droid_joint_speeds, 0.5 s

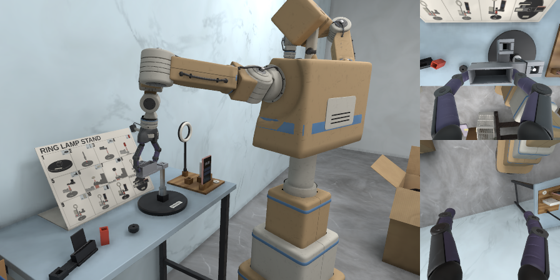R joints -24 146 46 99 -84 49 47, 352 -336 450, 1 0 -100, 0 100 0, 126, tips 0 -74 146, 0 74 147. L joints 124 73 -134 110 -73 0 -126, 334 486 192, 10 4 -99, 35 -94 0, 68, tips 0 44 146, 0 -41 146. Torso joints 546. Base. Camera -589 962 555, 74 -62 -25, -64 -77 3

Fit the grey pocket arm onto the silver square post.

[0.00, 0.00, 0.00, 0.00, 0.00, 0.00, 0.00, 0.00, 0.000, 0.000, 0.000, 0.000, 0.000, 0.000, -0.06, 0.00, -0.01, -0.01, 0.06, -0.03, -0.01, 0.58, 0.000, 0.000, 0.000, 0.000, 0.000, 0.000, 0.000, 0.000, 0.000, 0.000]
